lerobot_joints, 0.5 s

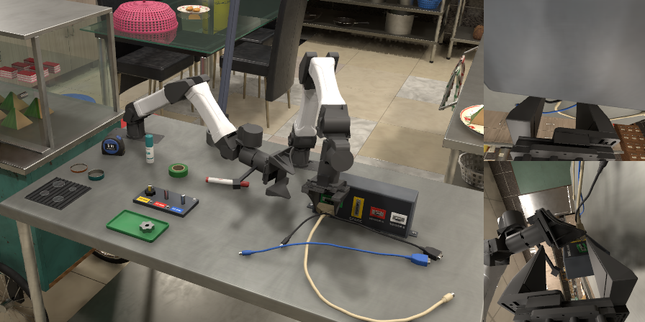R joints 65 58 74 -39 88 -92, 390 331 107, 38 92 -6, 1 -7 -100, 75. L joints -22 19 94 54 83 -31, 403 442 63, 24 -3 -97, 16 99 1, 52. Camera 1704 572 887, -85 -24 -47, -29 96 3
{"right_j1.pos": 65.4, "right_j2.pos": 58.3, "right_j3.pos": 74.4, "right_j4.pos": -39.0, "right_j5.pos": 87.9, "right_j6.pos": -92.3, "right_grip.pos": 100, "left_j1.pos": -22.1, "left_j2.pos": 19.4, "left_j3.pos": 94.0, "left_j4.pos": 54.5, "left_j5.pos": 83.4, "left_j6.pos": -30.8, "left_grip.pos": 70}

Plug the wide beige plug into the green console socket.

{"right_j1.pos": 65.4, "right_j2.pos": 58.3, "right_j3.pos": 74.4, "right_j4.pos": -39.0, "right_j5.pos": 87.9, "right_j6.pos": -92.3, "right_grip.pos": 100, "left_j1.pos": -23.6, "left_j2.pos": 16.6, "left_j3.pos": 98.6, "left_j4.pos": 54.1, "left_j5.pos": 82.9, "left_j6.pos": -32.2, "left_grip.pos": 56}
